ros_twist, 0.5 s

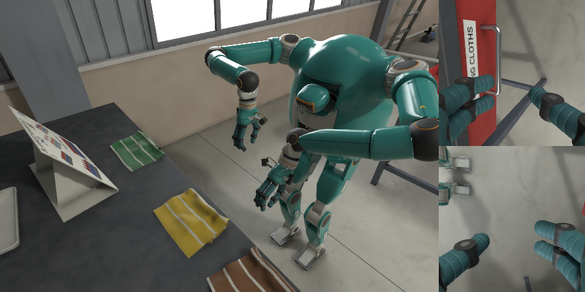R 414 -62 960, 3 5 -100, 99 14 4, 45, tips 0 -31 146, 12 30 147, -12 30 147. L 504 136 866, 48 -1 -88, -88 0 -48, 34, tips 0 26 146, 12 -25 147, -12 -25 146. Base. Camera 939 517 1513, -46 -67 -59, -81 59 -4

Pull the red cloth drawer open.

right_twist: {linear: {x: 0.000, y: 0.000, z: 0.000}, angular: {x: 0.00, y: 0.00, z: 0.00}}
right_gripper: {position: 0.045}
right_thumb: {thumb_x: 0.000, thumb_y: 0.000, thumb_z: 0.000}
right_index: {index_x: 0.000, index_y: 0.000, index_z: 0.000}
right_middle: {middle_x: 0.000, middle_y: 0.000, middle_z: 0.000}
left_twist: {linear: {x: 0.074, y: 0.011, z: -0.101}, angular: {x: -0.01, y: -0.42, z: 0.01}}
left_gripper: {position: 0.034}
left_thumb: {thumb_x: 0.000, thumb_y: 0.000, thumb_z: 0.000}
left_index: {index_x: 0.000, index_y: 0.000, index_z: 0.000}
left_middle: {middle_x: 0.000, middle_y: 0.000, middle_z: 0.000}
cmd_vel: {linear: {x: 0.000, y: 0.000}, angular: {z: 0.000}}
